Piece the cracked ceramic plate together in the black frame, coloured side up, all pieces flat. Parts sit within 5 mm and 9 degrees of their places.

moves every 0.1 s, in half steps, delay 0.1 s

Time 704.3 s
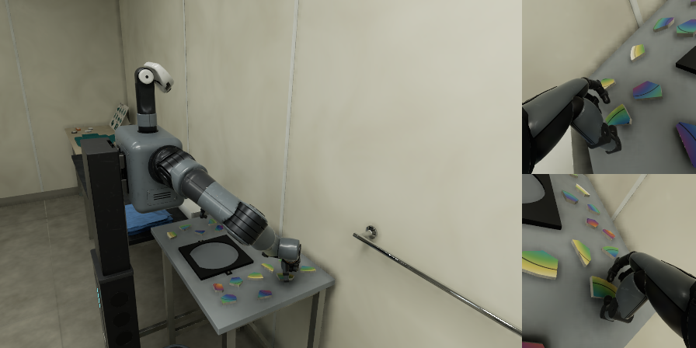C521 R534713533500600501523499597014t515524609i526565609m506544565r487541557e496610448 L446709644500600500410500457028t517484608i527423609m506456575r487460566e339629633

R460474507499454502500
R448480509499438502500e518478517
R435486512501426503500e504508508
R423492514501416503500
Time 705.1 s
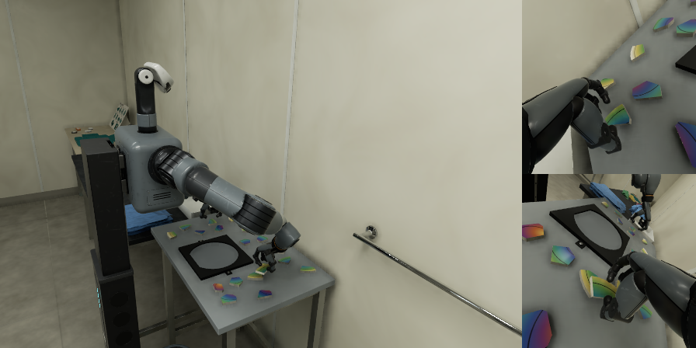C521 R510707537500600501433499574014t515524609i526565609m506545564r487542557e502608455 L446709644500600500410500457028t517484608i527423609m506456575r487460566e339629633

R412500513499394502500e527528568
R412500513498396499500e523530573
R412500513498396499500e520532578
R412500513498396499500e516532585
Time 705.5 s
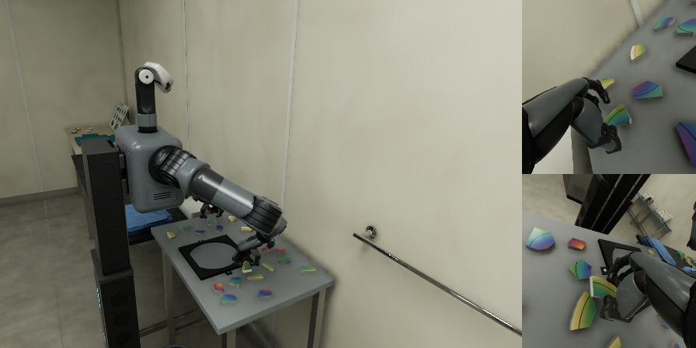C521 R491707540500600500400499507014t516525609i526565609m506545564r486543557e507614468 L446709644500600500410500457028t517484608i527423609m506456575r487460566e339629633

R411498515497396501500e510532593
R411498515497396501500e503532600
R412500516500398500500e500524608
R416502514500402500500e495514612
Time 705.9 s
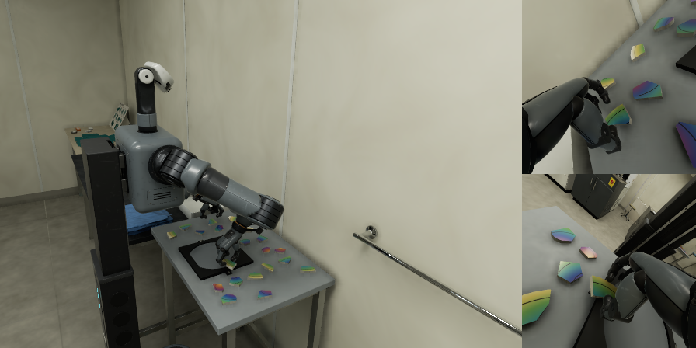C521 R475707542500600499418499443014t516525609i526565609m506545564r486543557e510620487 L446709644500600500410500457028t517484608i527423609m506456575r487460566e339629633

R428504510500414500500
R441506509500432500500
R463508504500458500500
R483508501500480500500
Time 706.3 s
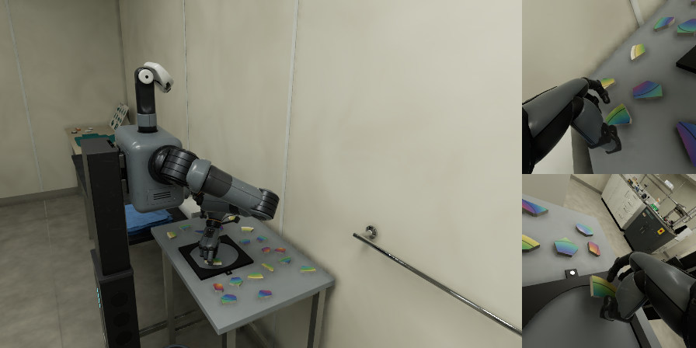C521 R457708545500600500478499402014t516525609i526565609m506545564r486543557e507624508 L445709645500600500410500457028t517484608i527423609m506456575r487460566e339629633

R494504501
hold
R500500500
hold
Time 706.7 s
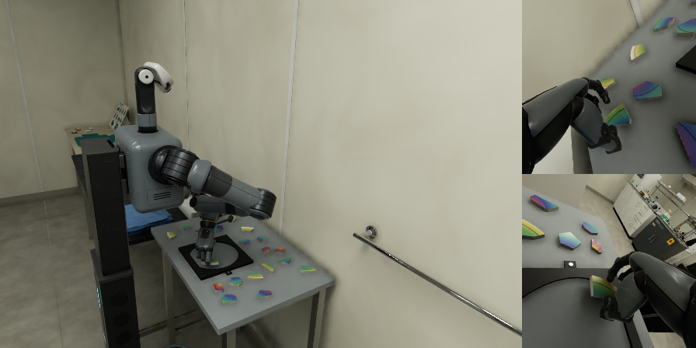C521 R455709546500600500487500401014t516525609i526565609m506545564r486543557e506625511 L446709644500600500410500457028t517484608i527423609m506456575r487460566e339629633

hold
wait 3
L502504501
L503508502
L505510503
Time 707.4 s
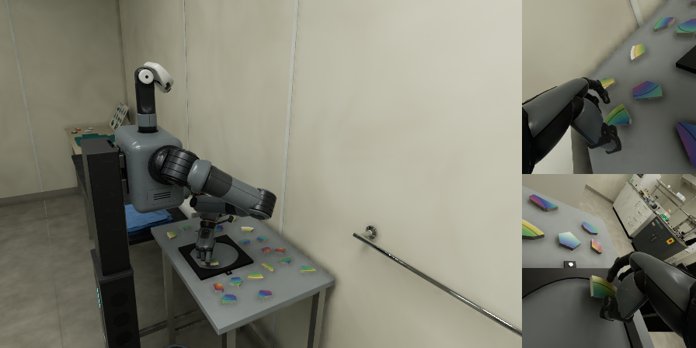C521 R455709546500600500487500401014t516525609i526565609m506545564r486543557e506625511 L446710645500600500410500457028t517484608i527423609m506456575r487460566e339629633

L502510504
L501512503
L500512500
L501512498
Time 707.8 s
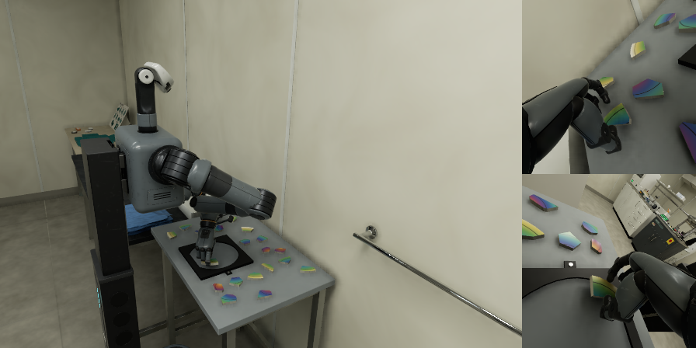C521 R455709546500600500487500401014t516525609i526565609m506545564r486543557e506625511 L446712645500600500410500457028t517484608i527423609m506456575r487460566e340631633

Rt507520490 L498512499
L498512499
L500510500
L500508500
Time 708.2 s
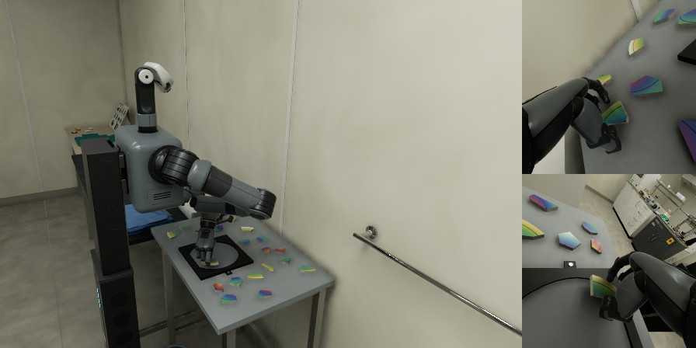C521 R455709546500600500487500401014t517525609i526566610m506545564r486543557e506625511 L446715645500600500410500457028t517484608i527423609m506456575r487460566e341633632

L500508500
L500508500
L500506500
L500504500
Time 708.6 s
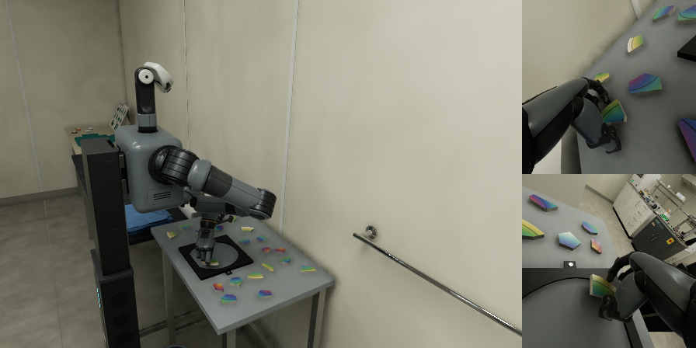C521 R455709546500600500487500401014t518525609i526566610m506545564r486543557e506625511 L446716645500600500410500457028t517484608i527423609m506456575r487460566e341634631

L498506499
L500500500
hold
L500500500
hold
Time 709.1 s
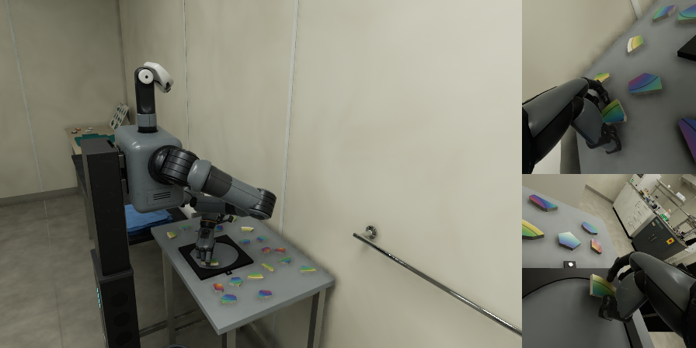C521 R455709546500600500487500401014t518525609i526566610m506545564r486543557e506625511 L446717645500600500410500457028t517484608i527424609m506456575r487460566e341634631

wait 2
R500500500500502500500 L498494499500502500500
R500500500502504501500 L498490499
R498502499502506501500 L501490498
R497504498502508504500 L499494497
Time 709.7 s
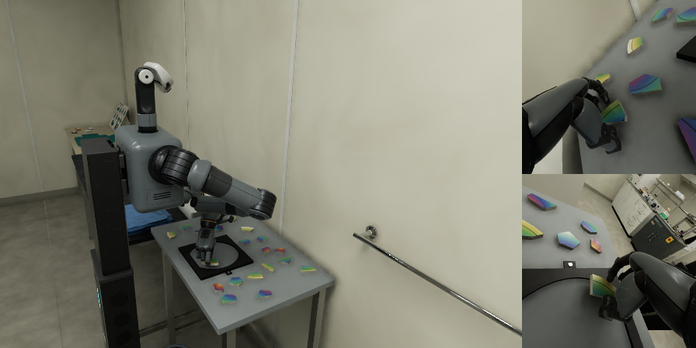C521 R455709546500600500485500401014t518525609i526566610m506545564r486543557e506625510 L446715645500600500409500458028t517484608i527423609m506456575r487460566e341633631

R497508498502508504500
R498510499 L500498500
R500512500500502500500
R499512502
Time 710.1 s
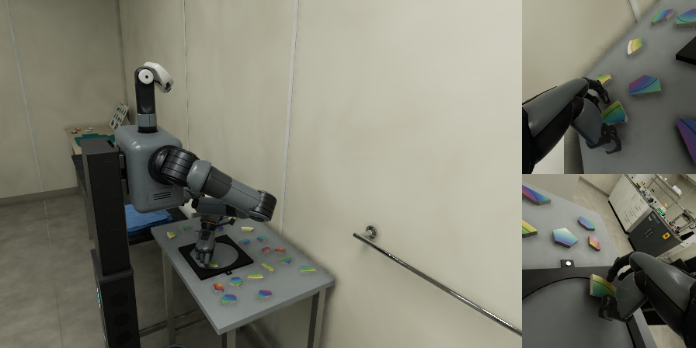C521 R454711545498600501480501402014t518525609i526566610m506545564r486543557e506626508 L446715645500600500409500458028t517484608i527423609m506456575r487460566e340633632

R500512500
R499510497
R499506494
R500504493500498500500
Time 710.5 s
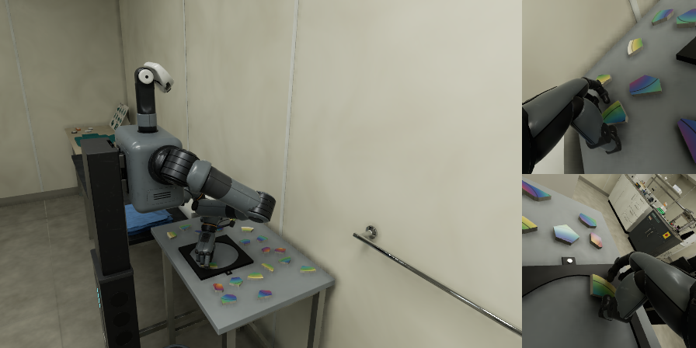C521 R454713546498600501480501402014t518525609i526566610m506545564r486543557e505627509 L446715645500600500409500458028t517484608i527423609m506456575r487460566e340633632

hold
hold
hold
hold
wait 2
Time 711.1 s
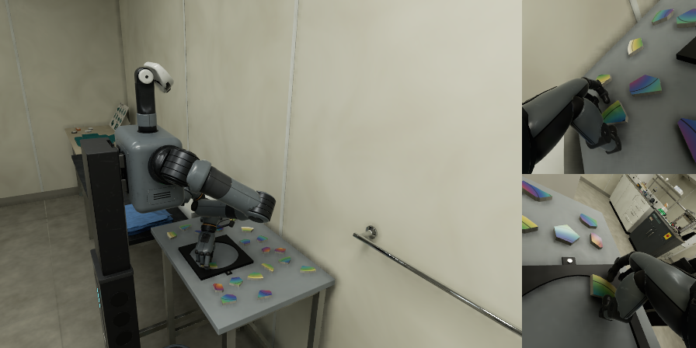C521 R454714545498600501481501402014t517525609i526566610m506545564r486543557e505627509 L446715645500600500409500458028t517484608i527423609m506456575r487460566e340633632

hold
R499506494t502511496i499490496 L501500498t500495500i500505500
R499508494t499500500i500499500 L501502498
Rt500499500i500501500 Li500505500
Rt501498500i500502500 Lt500497500i500505500
Rt501497500i500503500 Li500505500
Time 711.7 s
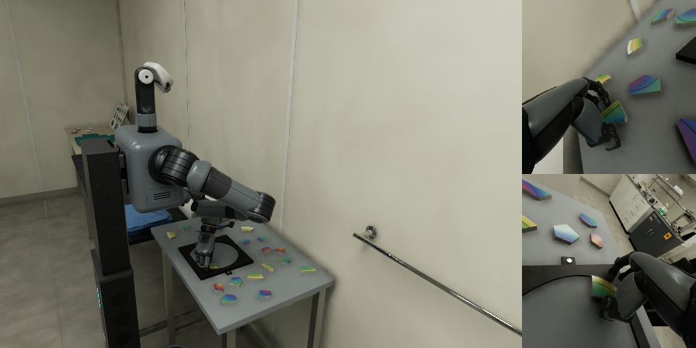C521 R454714545498600501481501402015t516524609i526565609m506545564r486543557e505627508 L446715645500600500409500458021t517480608i526428609m506456575r487460566e341633631

R501500498t501497500i500504500 Lt500498500i500505500
R501492498t501495500i501505500 Lt500497500i500505500
R503484499i500505501 Lt500496499i499505498m500500499r500499499
R507480500500502500500t500500499i500502500m500499503r500499503 Lt501489497i499510495m500500497r500500497
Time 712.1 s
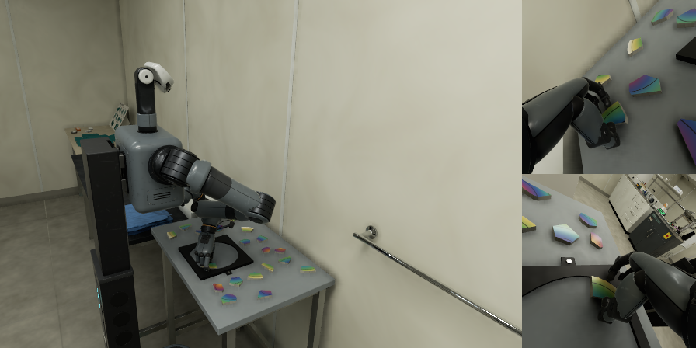C521 R454714544498600501481501402021t517520609i526570609m506545564r486543557e505627508 L446715645500600500409500458017t517478608i526433610m506456575r487460566e341633632

R518478502500508500500t500503500m500500506r500499505 Lt502484494i499514492
R543478504500518500500t500503499i500499499m500500506r500499505 Li499515492m500500497r500500497
R573480510500528500500m500500506r500499505 Lt503481493i499518491m500500497r500500497
R600488512498538499500m500499505r500499505 Lm500500497r500500497
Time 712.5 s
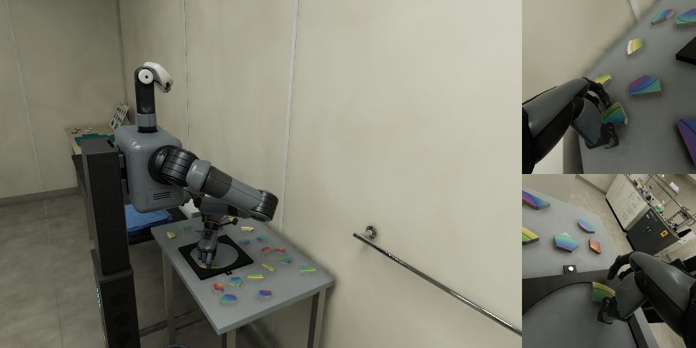C521 R458709545498600501475501403021t518521608i526572609m506545569r487542561e508624505 L446715645500600500409500458016t516477608i526433609m506456572r487460563e341633632

R619494512498546499500m500499504r500499504 Lm500500497r500500497
R628498513498550499500 Lt505480492i499519490m500500497r500500497
R629500516500550500500 L500500500m500500497
R627500515500550500500m500500501 L500494500m500500497r500499498
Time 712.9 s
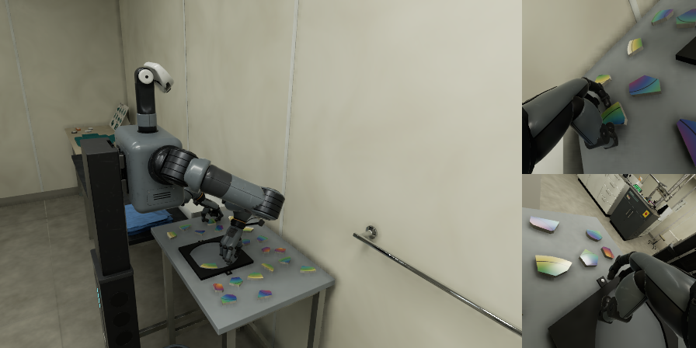C521 R483708547499600501445500416020t518521608i526571609m506544574r487541566e511618496 L446715645500600500409500458016t515477609i526433609m506456568r487460559e341633632

R624502515499550497500 L501484498m500500497
R608512512499542497500e501498513 L503476492500502500500
R585520509498534499500 L505472482500508500500m500499498r500499499
R553524507500522500500 L511470455500522500500
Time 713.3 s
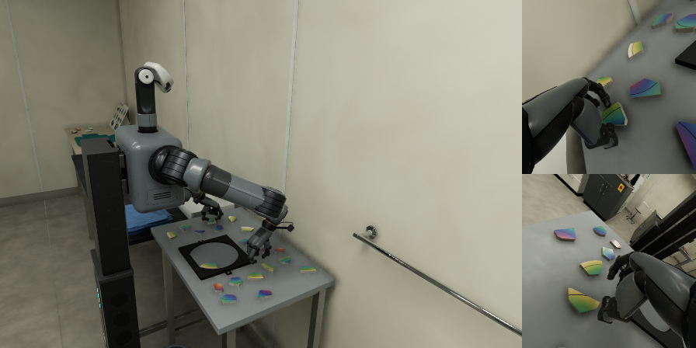C521 R509709550500600500420500441020t518521608i526571609m506544575r487540566e512616495 L447712644500600500409500458016t515477609i526434609m506456564r487459558e340631632

R527522503501510498500 L519472424500538500500
R509514501501504498500 L528480396500552500500
L534490376500562500500
L536498366498566499500
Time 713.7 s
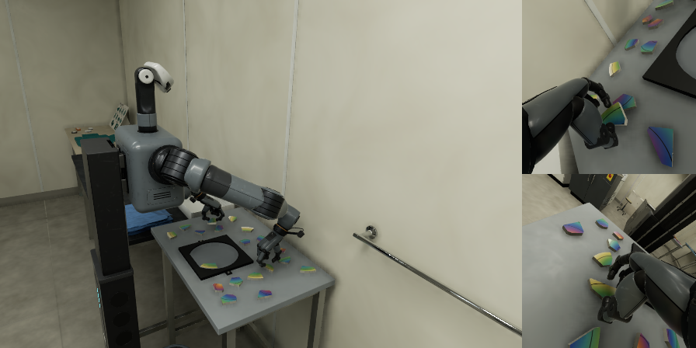C521 R517713551500600500414500450020t518521608i526571609m506544575r487540566e511619498 L450707629500600501402500482017t515477609i526434609m506455563r487458557e342628637

L538500364497566501500
L538500364497566501500
L536498363498568499500t506479490r500499500
L537498361498568499500
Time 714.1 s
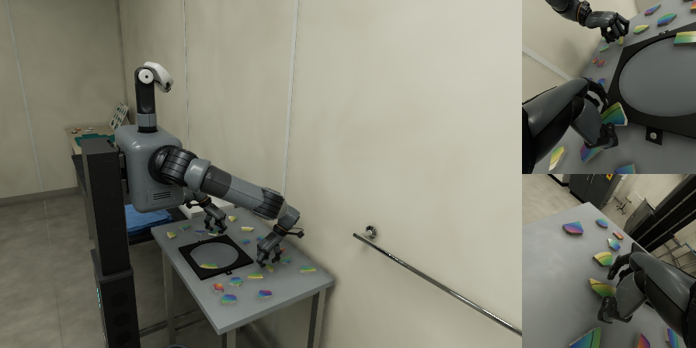C521 R517713551500600500413500450020t518521608i526571609m506544575r487540566e511619498 L458706601500600501405500530017t515477609i526434609m506455563r487458557e356632642

L539498362499568502500
L539500362499568502500
L536500366497566501500
L533502382497556501500
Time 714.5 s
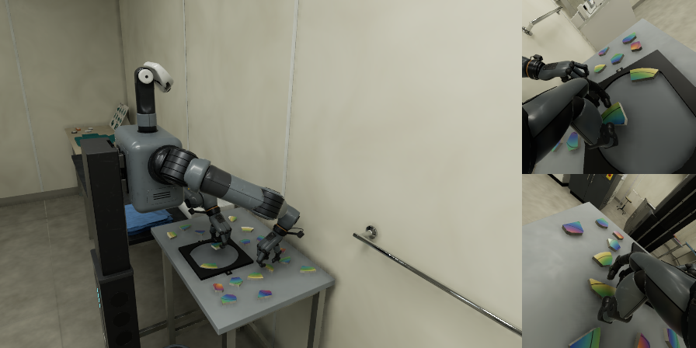C521 R517713551501600500413500450020t518521608i526571609m506544575r487540566e511619498 L465706571500600501431500573016t515477609i526433610m506455563r486457557e381638644

L524504406500546500500
L517506439500530500500
L508506469498514499500
L502504489
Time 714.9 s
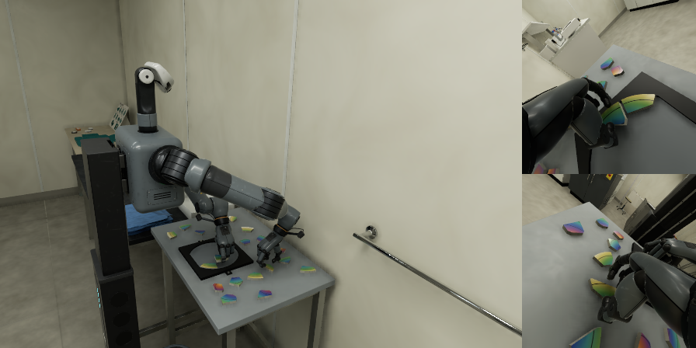C521 R517713551500600500413500450020t518521608i526571609m506544575r487540566e511619498 L470708551500600501460499591016t515477609i526433610m506455563r486457557e403640638

hold
R500500500 L500500500
hold
Lt507480490
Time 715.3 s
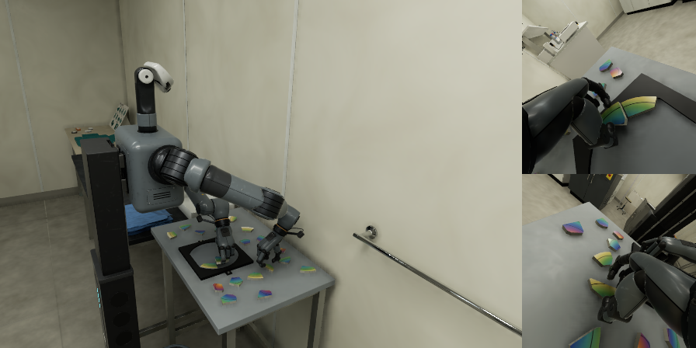C521 R517713551501600500413500450020t518521608i526571609m506544575r487540566e511619498 L470708550501600500461500592016t515477609i526433610m506455563r486457557e404641638

hold
hold
R499502502 L500500500
R499506502 L503500499500498500500
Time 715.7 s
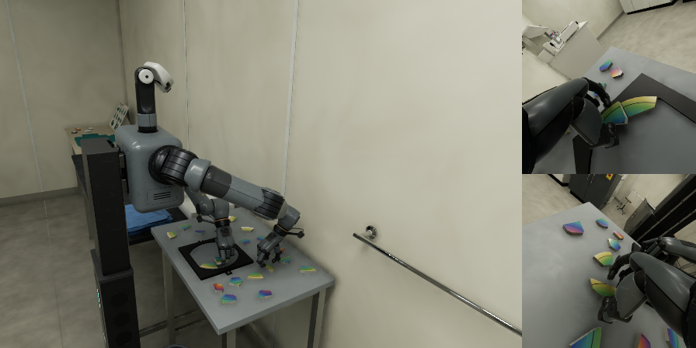C521 R517713551500600500413500450020t518521608i526571609m506544575r487540566e511619498 L470708550501600500461500592017t517477609i526433610m506455563r486457557e404641638

R500510500 L506502499500494500500
R500512500 L507504497500490500500e498506496
R500510500 L504508498500492500500
R500506500 L501510498500496500500
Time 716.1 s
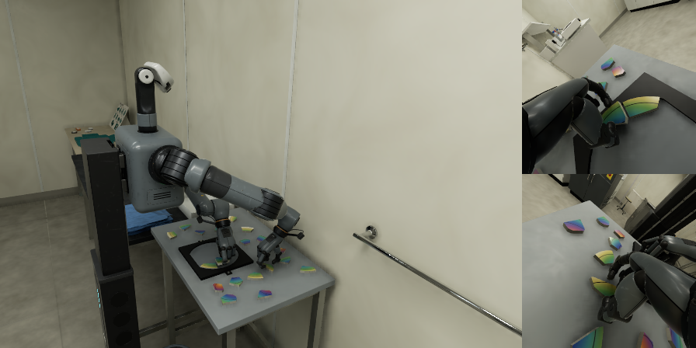C521 R517715551500600500413500450020t518521608i526571609m506544575r487540566e510620499 L471709550501600500457500590017t517477609i526433610m506455563r486457557e404642637

R498504499 L500512500
L500512500500498500500
L499510497
L498510496500500500500
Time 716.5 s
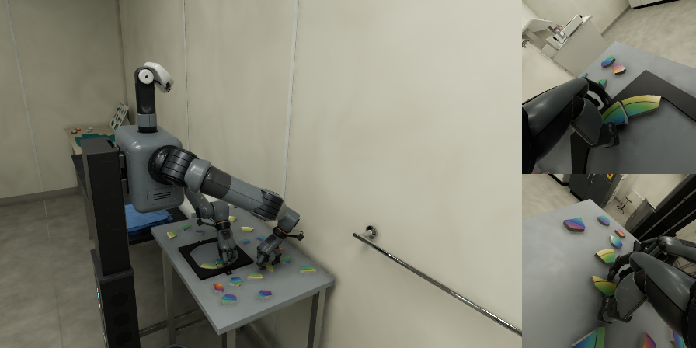C521 R517716551500600500413500450020t518521608i526571609m506544575r487540566e510620499 L471711550501600500455500589017t517477609i526433610m506455563r486457557e403643636

L499506494500502500500
L497504493
hold
hold
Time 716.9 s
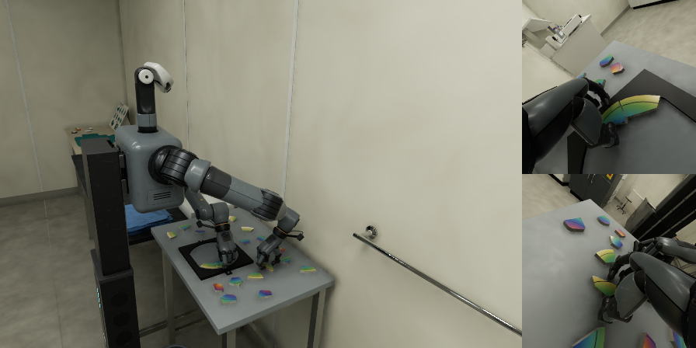C521 R517716551501600500413500450020t518521608i526571609m506544575r487540566e510620499 L471713549501600500456500590017t517477609i526433610m506455563r486457557e403644635

hold
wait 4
R500500500t500505500i500495500 L499500494t503489496i499510496
L499502494t501500500i500501500
Ri500495500 Lt500501500i500499500
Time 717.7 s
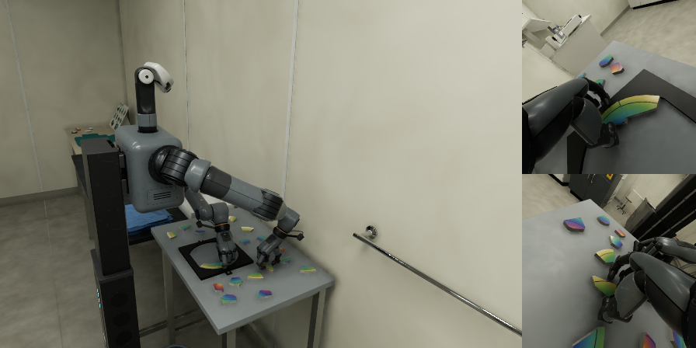C521 R517716551501600500413500450018t518522608i526570609m506544575r487540566e510620499 L471713549501600500456500590017t516477609i526433610m506455563r486457557e403644635

Ri500495500 Lt500502500i500498500
Rt499500500i500495500 Lt500503500i500496500
Rt500503498i499495497m500500499r500500499 Lt501503500i501496500
R500502500t501511496i499489494m500500497r500500497 L498492499t501508500i501491500m500501504r500501504
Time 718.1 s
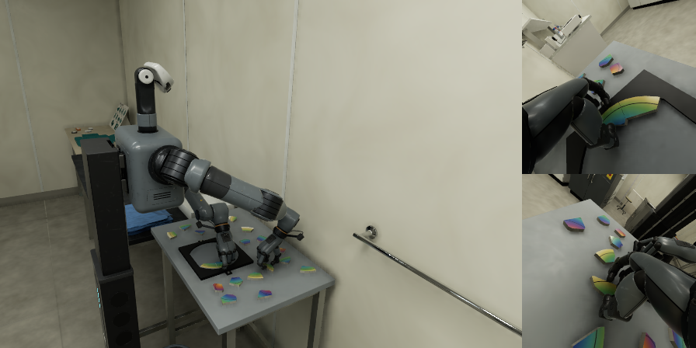C521 R517716551500600500413500450013t517525608i526565609m506544575r487540566e510620499 L471713548501600500456500590020t516479609i526431610m506455563r486457557e404644635

Rt503517493i499485491 L499482502t502509500i501492499m500502507r500502506
Ri499484491m500500497r500500497 L502478508500498500500t501504499m500501508r500502507
Rt503519492i499482490m500500497r500500497 L501478520500492500500t500499499m500500506r500501505
Rm500500497 L501478546500480500500m500499505r500500504
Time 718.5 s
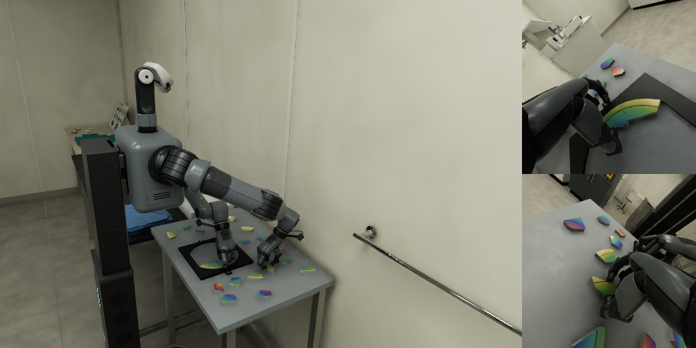C521 R517716551501600500413501450012t517526608i526565609m506544572r487541564e510620499 L471711548501600500456500590031t517487609i527423610m506457568r487459561e403643636

Rm500500497r500500497 L499480574500468500500m500500503r500500502
L498488604500458500500
Rm500500497r500501497 L499496624500450500500
R500492500 L500500634500444500500
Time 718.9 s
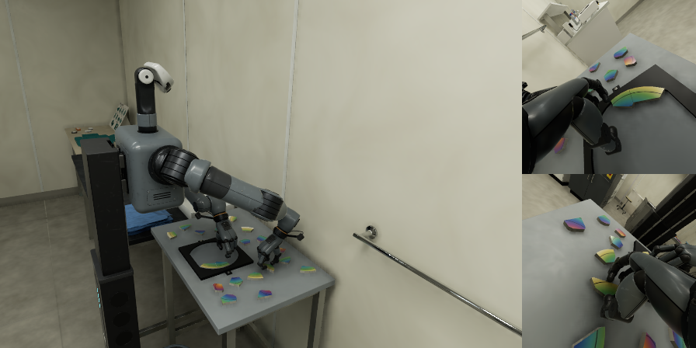C521 R517716551501600500413501450012t516526608i526565609m506544569r487541560e510620499 L471706560501600500441500580030t517485608i527422609m506456574r487459566e391641641

R498484499t505518492m500500497r500501498 L500502634500444500500
R496476499 L498502633502444501500
R484474502 L499500631502444501500
R460470502500502500500m500501498r500501499 L500500634500444500500
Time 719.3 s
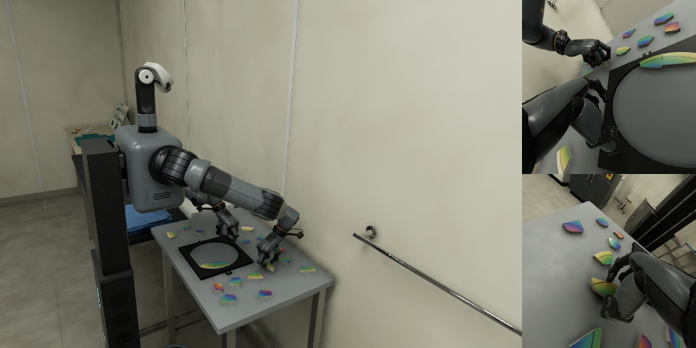C521 R516713551500600500414500450012t516526608i526565609m506544565r487542557e511619497 L471706592500600499411500546030t517485608i527422609m506456575r487459566e373636644

R433470503500506500500e508480474 L500502634501442498500r500500501
R406480505500508500500 L500500634503442499500
R389488505500510500500 L498500633502444501500
R379496506499510502500 L499502631500444500500
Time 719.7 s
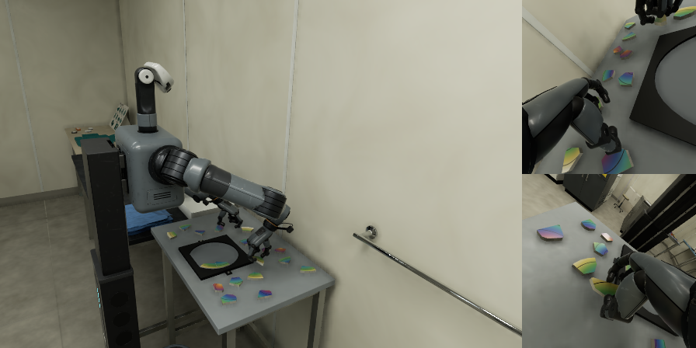C521 R503708552501600500412501453012t516526608i526565609m506545563r486543556e512616492 L472706621501600499400501505030t517485608i527422609m506456575r487460567e363635643

R379500506499510502500 L501504628501444498500
R379502506500510500500 L501512614503452499500
R379500506500510500500 L500520591502462501500
R379500506502510501500e489524512 L501524556502476501500
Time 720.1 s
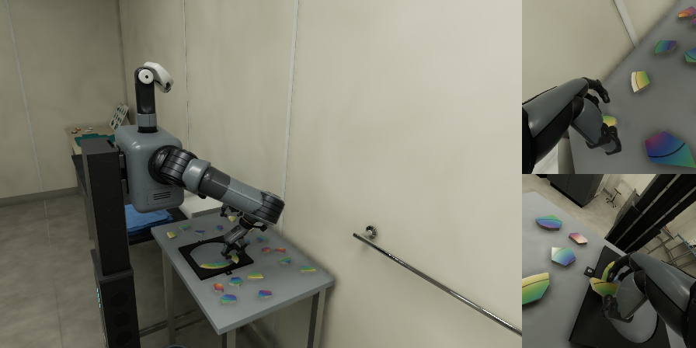C521 R477707554501600500408501460012t516526608i526565609m506545563r486543556e510620490 L472707648501600499406501466030t517485608i527422609m506456575r487459567e361636641

R383502506502510501500 L501522527503488499500
R397504506502510501500 L500514507501494498500
R418508503 L500506500500498500500
R447510501499504502500
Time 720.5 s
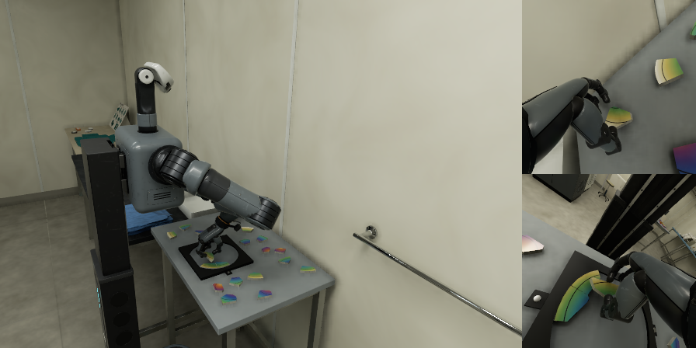C521 R454707555500600500406500466012t516526608i526565609m506545563r486543556e508626493 L472711656501600500411501455030t517485608i527422609m506456575r487459567e363640639

R473508501 L501500498
R492506502
Rt506519491i499482490
R501500498
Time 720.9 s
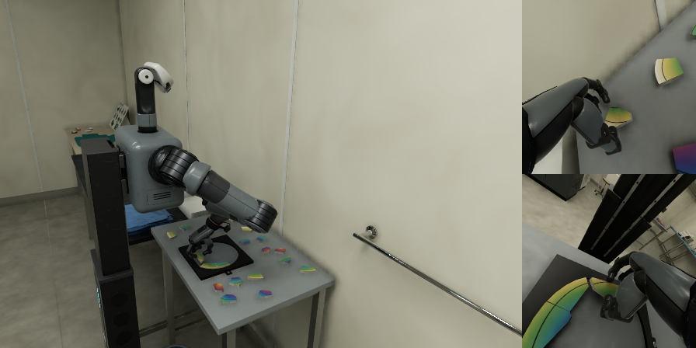C521 R444709556500600500405500468012t516526608i526565609m506545563r486543556e506629495 L472712656501600500411501455030t517485608i527422609m506456575r487459567e363640639

hold
hold
hold
hold
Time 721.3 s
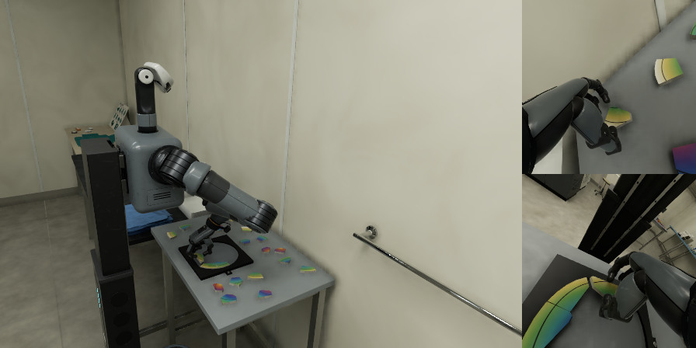C521 R444709555500600500405500468013t518526608i526565609m506545563r486543556e506629495 L472712656501600500411501455030t517485608i527422609m506456575r487459567e363640639

R500500500502502501500 L500504500e502496504
R500500500502504501500 L502508501
R497502501503506499500 L502510501
R496504499503508499500 L502512501
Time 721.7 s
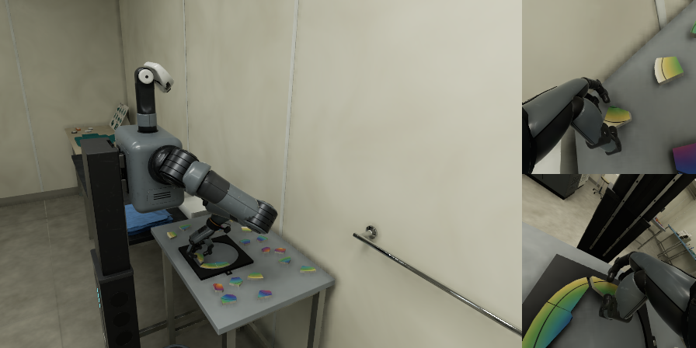C521 R444709556499600501405499470013t518526608i526565609m506545563r486543556e506629494 L472713656501600500411501455030t517485608i527422609m506456575r487459567e363639639

R497506501502508501500 L500510500
R500508500502504501500 L500508500
R500510500
R498510499
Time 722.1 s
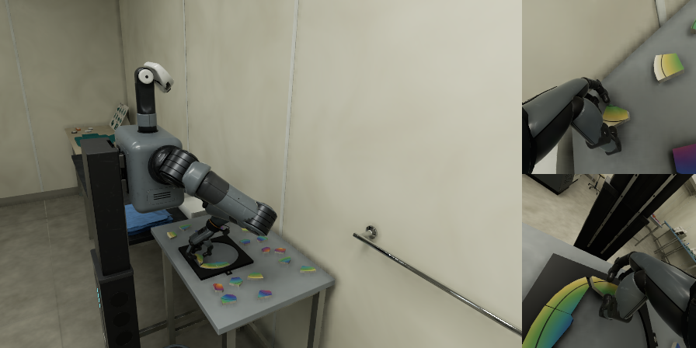C521 R444711556499600502403500474013t518526608i526565609m506545563r486543556e505630492 L472715656501600500411501455030t517485608i527422609m506456575r487459567e364640639

R499510497
R501512496
R500508493500498500500
R498502492
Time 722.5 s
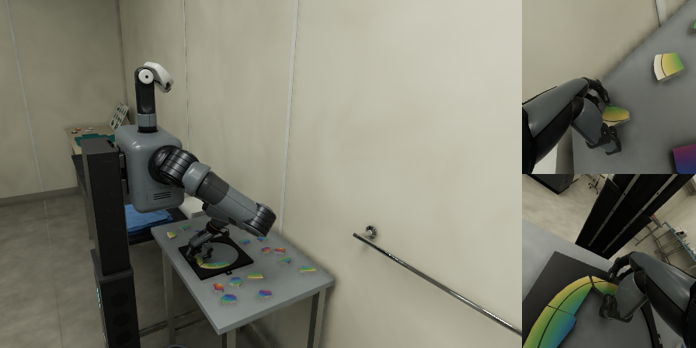C521 R444713555499600502403499474013t518526608i526565609m506545563r486543556e504631492 L472715656501600500411501455030t517485608i527422609m506456575r487459567e364641639

R500500493500498500500
hold
hold
hold
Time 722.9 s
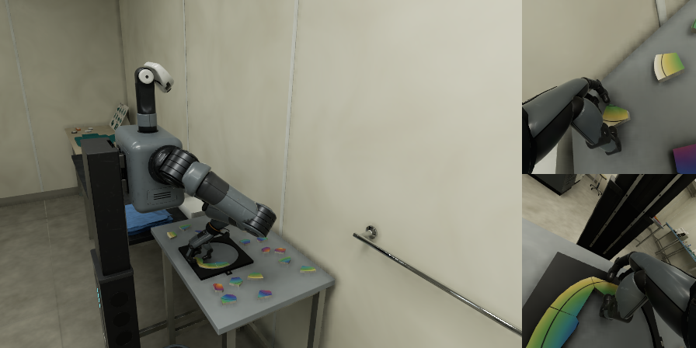C521 R444714554499600502404499473013t517526608i526565609m506545563r486543556e504631492 L472715656501600500411501455030t517485608i527422609m506456575r487459567e364641639

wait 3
Rt502510496i499490495 L498500499500498500500t500495500i499505500
R497502501t499500500i500499500 L499502497
Rt500499500i500501500 Li499505500
Rt500498500i500502500 Lt500497500i499505500
Rt500497500i500503500 Lt501499499i500503499r500500499
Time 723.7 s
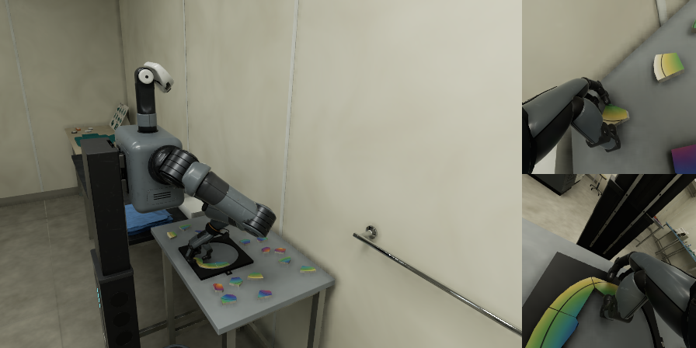C521 R443714554499600502404499473013t516525608i526565609m506545563r486543556e504631492 L472715656501600500411501454023t517481608i526426609m506456575r487459567e364641638

R500498500t501494500i501507500m500499503r500499503 Lt501498499i500503499m500500499r500500498
R500492500t501491501i501510499m500500506r500499505 Lt501496498i500504498m500500498r500500497
R503484499t501493500m500501507r500499505 Li500504499m500500497
R506478494500496500500m500500506r500499506 Lt500496499
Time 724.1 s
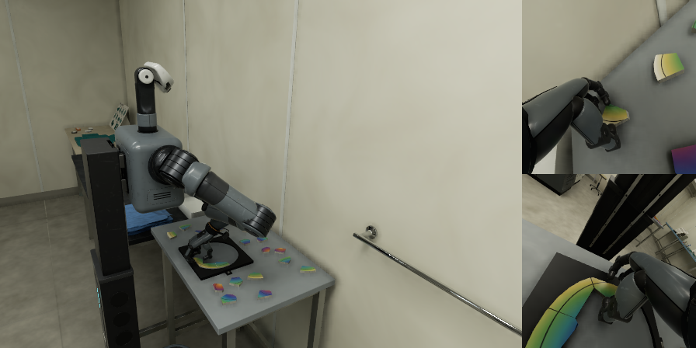C521 R443714554499600502404499473020t517521608i526570609m506544565r487542558e504631492 L473715656501600500411501454023t517481608i526428609m506456574r487459566e364641638

R510478485500488500500m500500505r500499505 Lr500500499
R524480463500472500500m500499504r500499504
R541480438498454499500
R558488413498438499500
